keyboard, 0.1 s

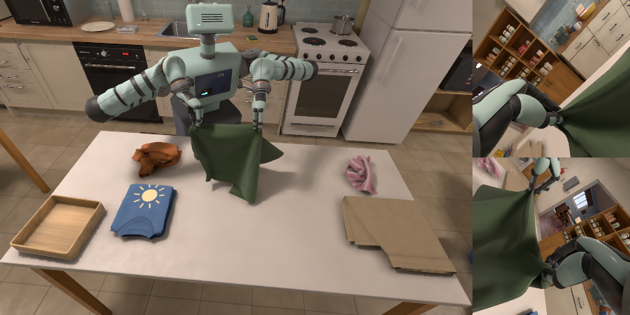R -130 508 686, 0 95 -31, 72 -22 -66, 0, tips 13 36 103, 18 48 105, 3 49 106. L 82 508 679, 0 96 -30, 2 30 95, 0, tips 13 -32 105, 18 -44 106, 3 -46 106. Base. Camera 1610, 2 70 72, 100 -2 0

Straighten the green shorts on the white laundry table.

R> d1 r6 s1 k1 L> d1 r6 k1 x1
